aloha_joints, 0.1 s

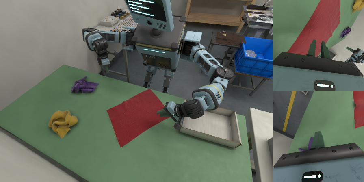R joints 144 56 -93 115 107 -98 -76, 448 -265 163, 0 -1 -100, 70 71 -1, 0. L joints 119 43 -85 71 131 -74 19, 616 194 100, -4 -73 -69, -4 -68 73, 18. Torso joints 333. Base. Camera 1037 264 751, -60 -31 -73, -41 91 -5
[2.077, 0.759, -1.483, 1.240, 2.279, -1.293, 0.324, 0.16, 2.507, 0.981, -1.631, 2.011, 1.869, -1.715, -1.319, 0.00, 0.333, 0.000, 0.000, 0.000]

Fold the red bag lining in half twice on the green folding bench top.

[2.077, 0.760, -1.483, 1.241, 2.279, -1.292, 0.324, 0.16, 2.507, 0.981, -1.631, 2.012, 1.869, -1.715, -1.318, 0.00, 0.333, 0.000, 0.000, 0.000]
